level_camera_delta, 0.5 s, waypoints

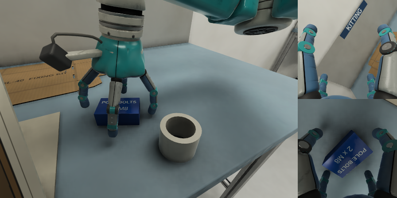R -57 165 209, -15 99 -2, -2 1 100, 112, tips 0 -63 123, 63 0 123, 0 63 124, -63 0 124. L -412 -270 -2, 8 7 99, 99 8 -9, 126, tips 0 73 123, 73 0 123, 0 -73 123, -73 0 123. Base. Head -35 35. Camera 193, 0 58 81, 100 0 0

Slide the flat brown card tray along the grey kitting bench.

R490440530498517511499t500501500i501500500m500500500r500500500 L500500500500500500500 E502498
